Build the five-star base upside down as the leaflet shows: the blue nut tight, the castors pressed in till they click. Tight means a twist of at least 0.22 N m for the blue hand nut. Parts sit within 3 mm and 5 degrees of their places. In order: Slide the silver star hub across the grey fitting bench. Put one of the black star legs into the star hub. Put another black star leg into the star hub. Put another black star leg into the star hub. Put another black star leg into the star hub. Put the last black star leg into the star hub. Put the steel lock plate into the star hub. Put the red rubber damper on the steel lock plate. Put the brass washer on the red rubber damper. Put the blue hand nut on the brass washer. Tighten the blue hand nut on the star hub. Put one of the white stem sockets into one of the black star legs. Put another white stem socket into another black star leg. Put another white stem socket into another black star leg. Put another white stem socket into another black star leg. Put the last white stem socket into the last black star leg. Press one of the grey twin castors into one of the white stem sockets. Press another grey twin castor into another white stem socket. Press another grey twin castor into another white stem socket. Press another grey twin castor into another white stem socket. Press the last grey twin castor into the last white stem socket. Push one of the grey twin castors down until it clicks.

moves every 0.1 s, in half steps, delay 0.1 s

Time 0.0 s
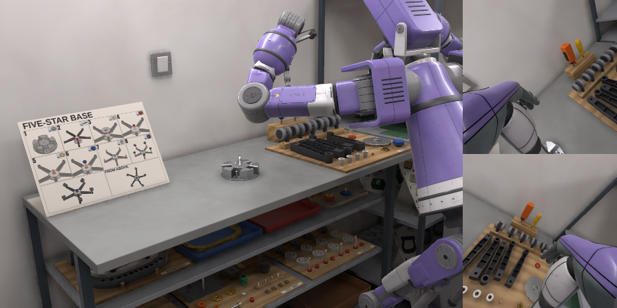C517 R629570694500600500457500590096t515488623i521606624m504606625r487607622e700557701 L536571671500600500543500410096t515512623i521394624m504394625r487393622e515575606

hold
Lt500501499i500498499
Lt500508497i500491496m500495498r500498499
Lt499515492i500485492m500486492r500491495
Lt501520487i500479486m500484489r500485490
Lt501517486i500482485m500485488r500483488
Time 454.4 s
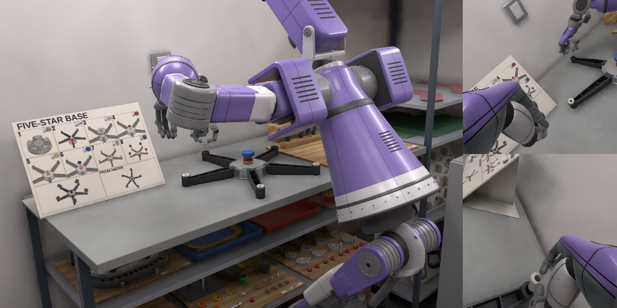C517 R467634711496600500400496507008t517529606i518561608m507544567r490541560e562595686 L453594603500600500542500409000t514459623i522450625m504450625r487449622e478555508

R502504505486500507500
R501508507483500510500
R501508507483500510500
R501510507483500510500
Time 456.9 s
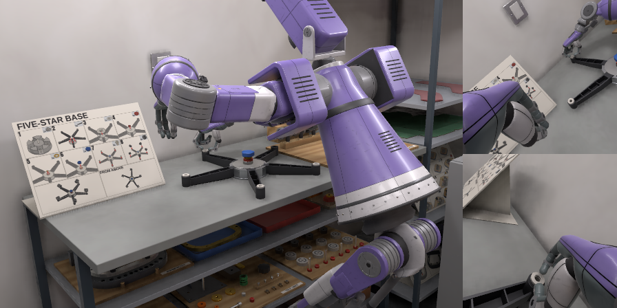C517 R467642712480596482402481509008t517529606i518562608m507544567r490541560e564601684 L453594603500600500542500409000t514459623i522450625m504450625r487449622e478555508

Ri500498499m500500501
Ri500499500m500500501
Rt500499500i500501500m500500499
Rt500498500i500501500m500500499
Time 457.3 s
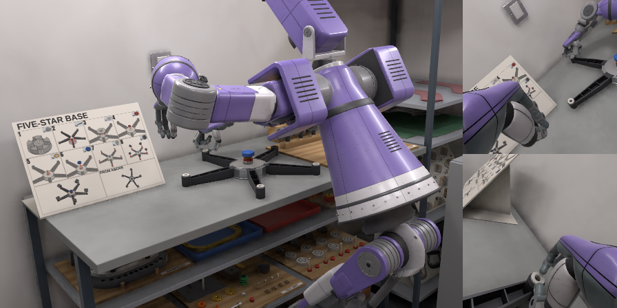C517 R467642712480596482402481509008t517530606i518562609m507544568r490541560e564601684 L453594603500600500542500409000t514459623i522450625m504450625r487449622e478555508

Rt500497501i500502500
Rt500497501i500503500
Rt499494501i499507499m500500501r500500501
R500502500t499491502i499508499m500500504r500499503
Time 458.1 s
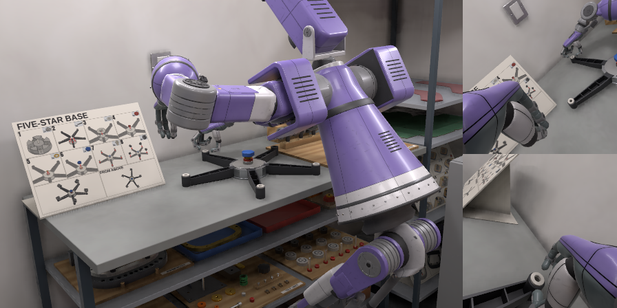C517 R467642712480596482402481509022t516521606i517572607m507544573r490540564e564601684 L453594603500600500542500409000t514459623i522450625m504450625r487449622e478555508

R500476500
R500464500
R500458500
R500464500
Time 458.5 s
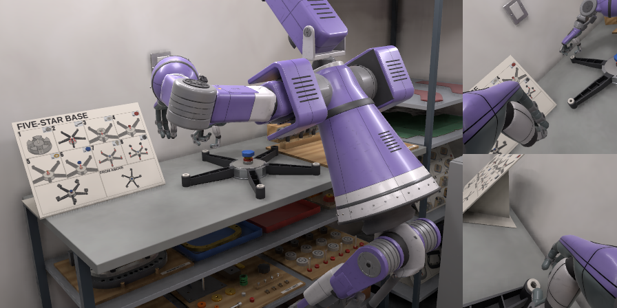C517 R467636712480596482402481509021t517522606i517572607m507544574r490540566e565599686 L453594603500600500542500409000t514459623i522450625m504450625r487449622e478555508

R500474500
hold
hold
R500500500
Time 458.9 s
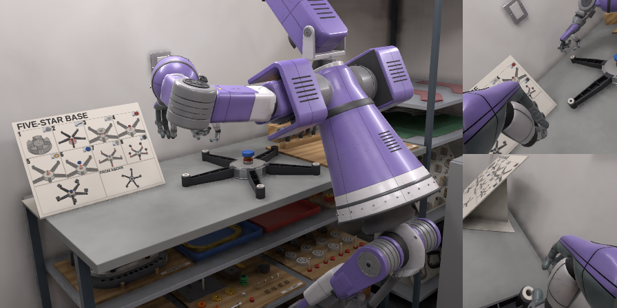C517 R467632712480596482402481509021t517522606i517572607m507544574r490540566e565598687 L453594603500600500542500409000t514459623i522450625m504450625r487449622e478555508

hold
B500500501
B500500511
B499499528
B498498546
B498497556
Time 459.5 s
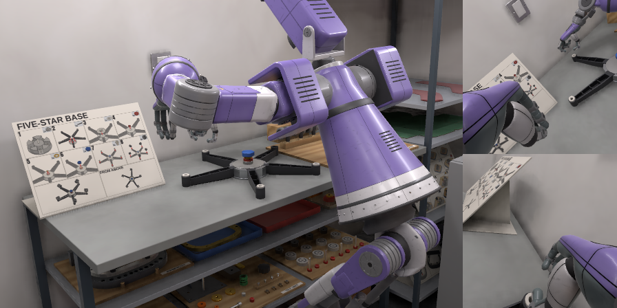C517 R463632708481596482402481506021t517522606i517572607m507544574r490540566e562598686 L452594599500600500545500411000t514459623i522450625m504450625r487449622e480555505

B499498556
B499498546
B499499528
hold
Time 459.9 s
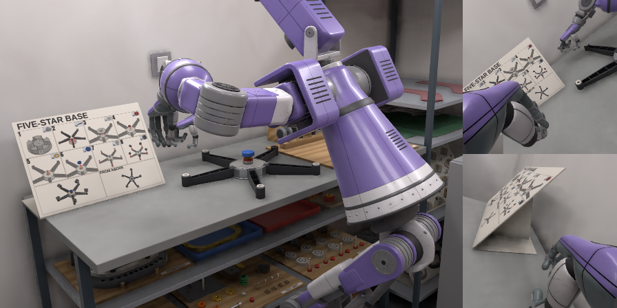C517 R446632689484596479402481490021t517522606i517572607m507544574r490540566e547598683 L452594579500600500558500419000t514459623i522450625m504450625r487449622e495555491

hold
hold
hold
hold
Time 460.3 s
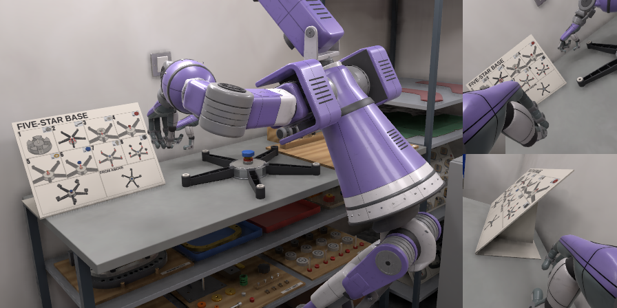C517 R444632687484596479402481489021t517522606i517572607m507544574r490540566e546598682 L453594577500600500560500420000t514459623i522450625m504450625r487449622e496555489

R502486501
R507470503500502500500
R521456511502504501500
R541458522503508499500
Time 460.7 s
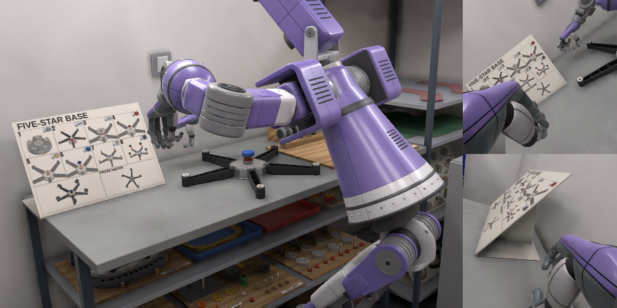C517 R445629687484596479402481489021t517522606i517572607m507544574r490540566e546597683 L453594577500600500560500420000t514459623i522450625m504450625r487449622e496555489

R564466534503512499500
R582478543503516497500e576528537
R593490548503518497500e568556509
R597498552503518497500e556574485
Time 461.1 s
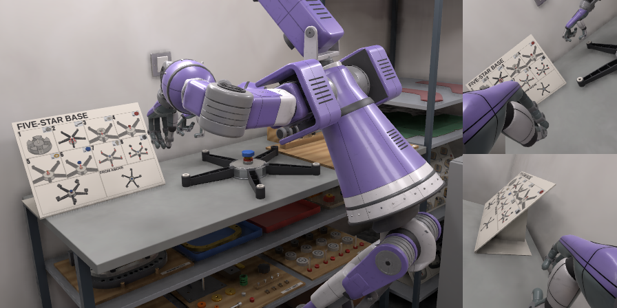C517 R457622693483597483402482497021t517522606i517572607m507544574r490540566e558600691 L453594577500600500560500420000t514459623i522450625m504450625r487449622e496555489

R598502555503520497500e551570476
R598502555504520495500e550556480
R601502554504520495500e552544485
R599504553504518495500e552536490
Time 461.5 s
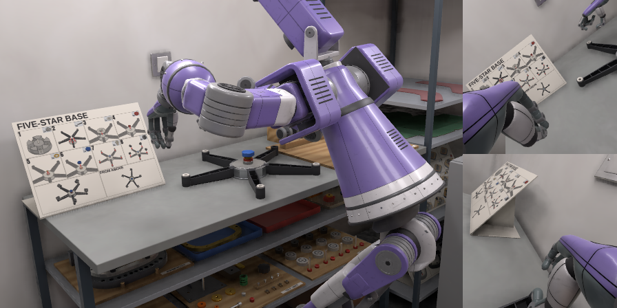C517 R477621705482598488402483511021t517522606i517572607m507544574r490540566e570614687 L453594577500600500560500420000t514459623i522450625m504450625r487449622e496555489

R598502555504520495500e554526495
R599502553504520495500e556520496
R601500554504520495500e559516499
R601502554504518495500e560512502
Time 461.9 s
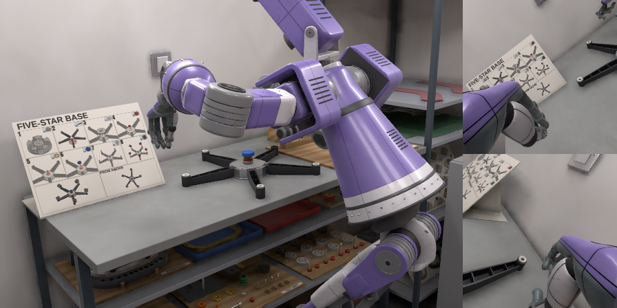C517 R498622716482598494404484524021t517522606i517572607m507544574r490540566e582621686 L453594577500600500560500420000t514459623i522450625m504450625r487449622e496555489

R597502554502518494500e560506502
R598502555502520494500
R597500552504520495500
R599502553504520495500
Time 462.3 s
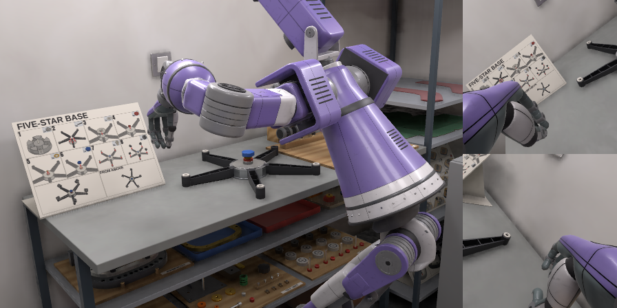C517 R518622728485599499408486537021t517522606i517572607m507544574r490540566e595622686 L453594577500600500560500420000t514459623i522450625m504450625r487449622e496555489

R597500552502520494500
R598500555502520494500
R598500555502520494500
R597502554504520495500
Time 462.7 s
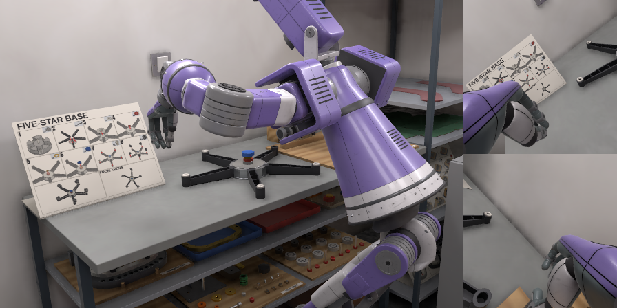C517 R539622739488599503414488550021t517522606i517572607m507544574r490540566e608621686 L453594577500600500560500420000t514459623i522450625m504450625r487449622e496555489

R597500552502520494500
R597500552503520493500
R597500554503520493500
R598500555502520494500
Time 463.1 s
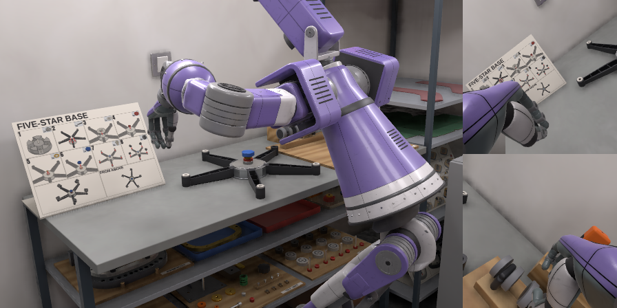C517 R560622751492599506422490561021t517522606i517572607m507544574r490540566e617619685 L453594577500600500560500420000t514459623i522450625m504450625r487449622e496555489

R597500554502520494500
R598500555502520494500
R597500554502520494500
R597500552502520494500
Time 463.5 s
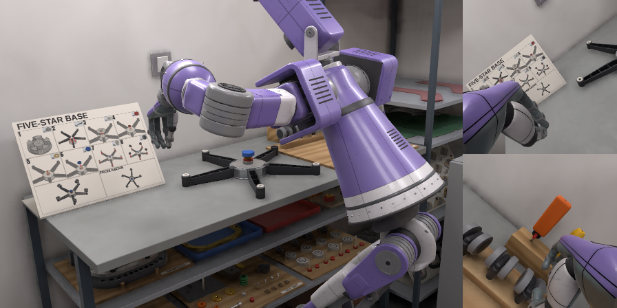C517 R581622762496600509431491572021t517522606i517572607m507544574r490540566e624615686 L453594577500600500560500420000t514459623i522450625m504450625r487449622e496555489

R598500555503520493500
R598500555503520493500
R598500555502520494500
R597500554501520494500
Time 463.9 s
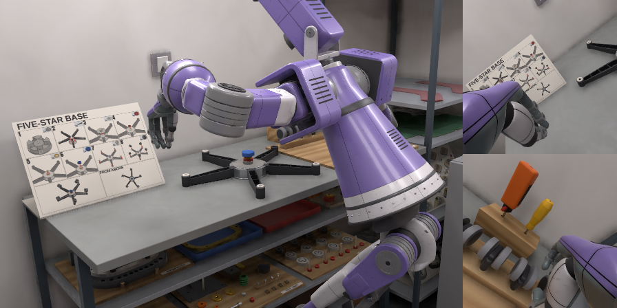C517 R601622774502599510441493581021t517522606i517572607m507544574r490540566e629610687 L453594577500600500560500420000t514459623i522450625m504450625r487449622e496555489

R589506551501520494500
R581514545502518494500
R558530533502512494500e497490507
R534542521502508496500
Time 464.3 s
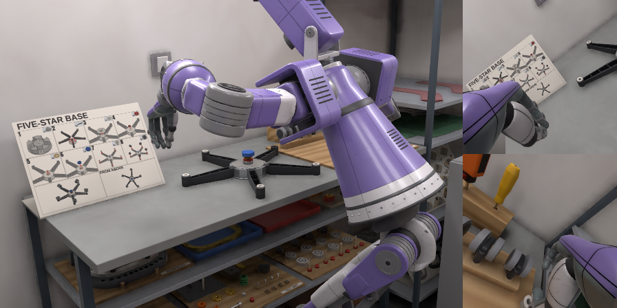C517 R622624785507599510454494588021t517522606i517572607m507544574r490540566e631602692 L453594577500600500560500420000t514459623i522450625m504450625r487449622e496555489

R515544511
R507534503
R500518500
hold
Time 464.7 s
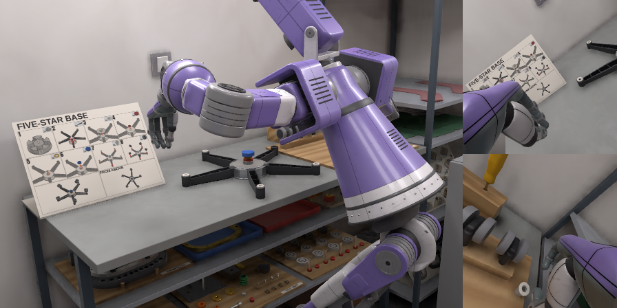C517 R625631787508599510456495589021t517522606i517572607m507544574r490540566e630603691 L453594577500600500560500420000t514459623i522450625m504450625r487449622e496555489

hold
R500500500
R500502500
R502510501
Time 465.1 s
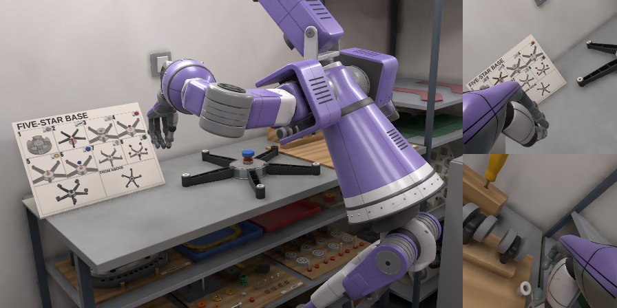C517 R625632787508599510456494589021t517522606i517572607m507544574r490540566e630603691 L453594577500600500560500420000t514459623i522450625m504450625r487449622e496555489

R501522503
R501532503
R501536503
R502536501
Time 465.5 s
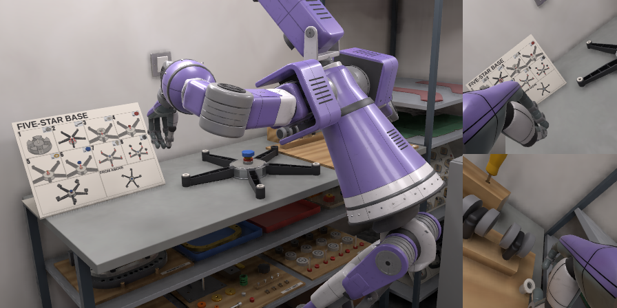C517 R625637788508599510456495589021t517522606i517572607m507544574r490540566e630604691 L453594577500600500560500420000t514459623i522450625m504450625r487449622e496555489

R500530500
R500524500
R500516500
R500508500
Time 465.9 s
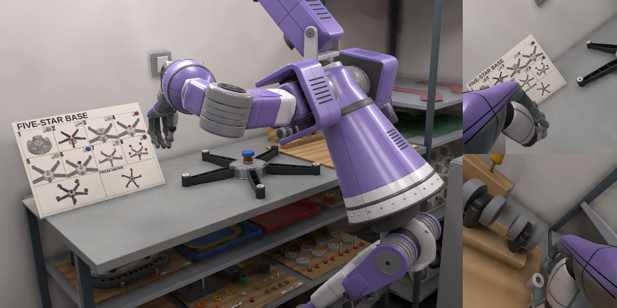C517 R626643788508599510456495589021t517522606i517572607m507544574r490540566e629606690 L453594577500600500560500420000t514459623i522450625m504450625r487449622e496555489

hold
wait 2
Rt500504500i500495500
hold
Rt500504500i500495500
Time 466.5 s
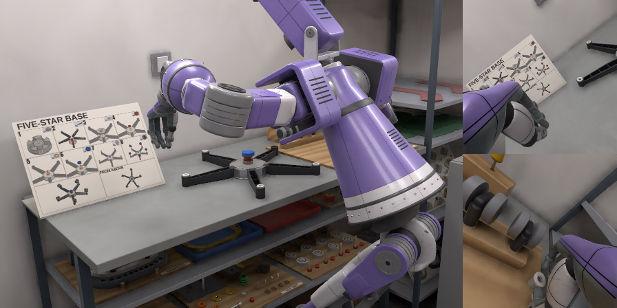C517 R626643788508599510456494589020t517523606i517571607m507544574r490540566e629607690 L453594577500600500560500420000t514459623i522450625m504450625r487449622e496555489

Ri500495500
Rt500502500i500495500
Rt501502500i501495500
Rt501503500i501495500
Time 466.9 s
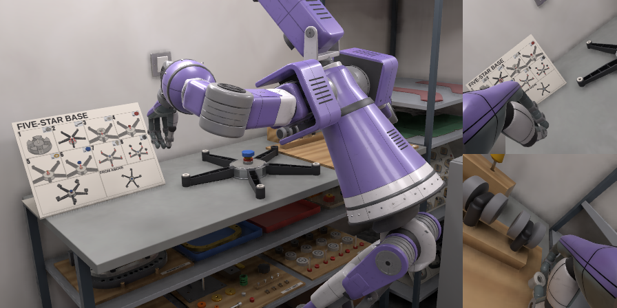C517 R626643788508599510456494589012t517527606i518564608m507544574r490540566e629607690 L453594577500600500560500420000t514459623i522450625m504450625r487449622e496555489

Rt500503500i500495500
Rt500501499i500498499
Rt500503498i501496497m500500498r500500498
Rt500504498m500500497r500500497
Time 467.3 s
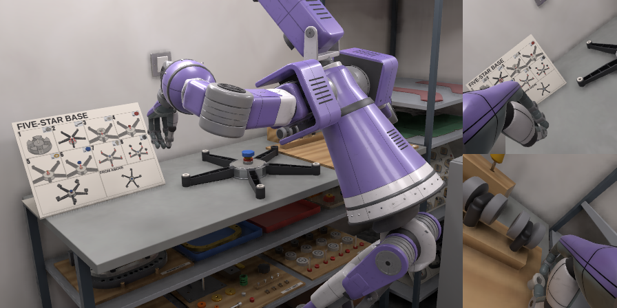C517 R625643788508599510456494589010t517528607i518562609m507544574r490540566e629606690 L453594577500600500560500420000t514459623i522450625m504450625r487449622e496555489

Rt500505498i501494497m500500497
Rm500500497r500500497
Rm500500497r500500497
Rm500500497
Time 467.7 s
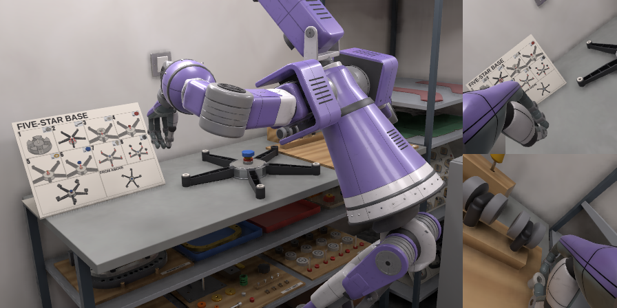C517 R626643788508599510456494589009t518529607i518563608m507544570r490540562e629607690 L453594577500600500560500420000t514459623i522450625m504450625r487449622e496555489

Rm500500497r500500497
hold
Rm500500497r500501497
hold
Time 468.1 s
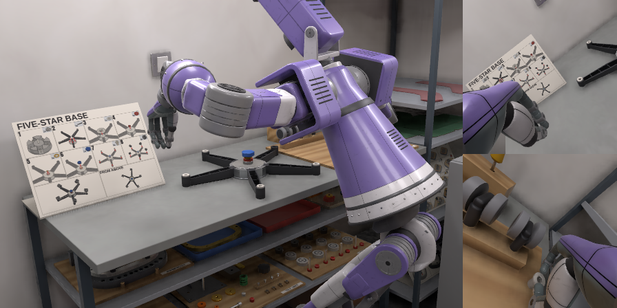C517 R626643788508599510456494589009t518529607i518563608m507544566r490541558e629606690 L453594577500600500560500420000t514459623i522450625m504450625r487449622e496555489

Rm500500497
Rm500501498r500501499
R499492502
R499478502
R500458500
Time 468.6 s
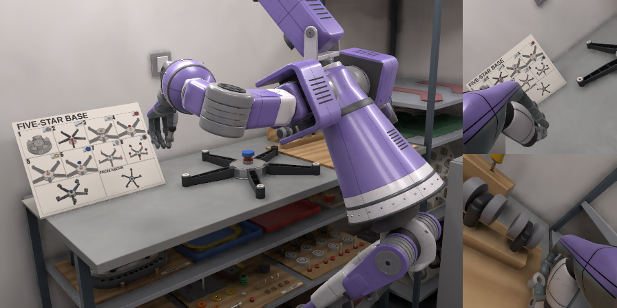C517 R625642788508599510456495589010t518529607i518563608m507545563r490542556e629606690 L453594577500600500560500420000t514459623i522450625m504450625r487449622e496555489

R499440497
R496422498
R494406499500498500500
R488396497e504458521
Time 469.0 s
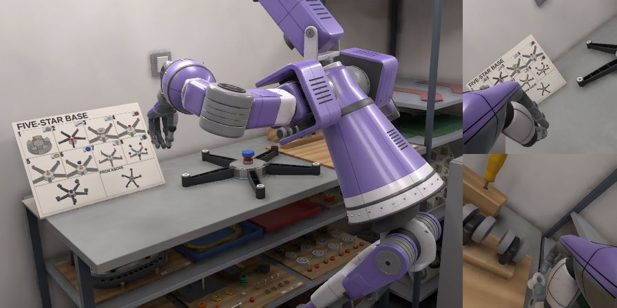C517 R625629788508599511456494589010t518529607i518563608m507545563r490542556e631603691 L453594577500600500560500420000t514459623i522450625m504450625r487449622e496555489

R484388496500496500500e501452522
R476388494500494500500
R466392492500490500500
R455398489499488502500
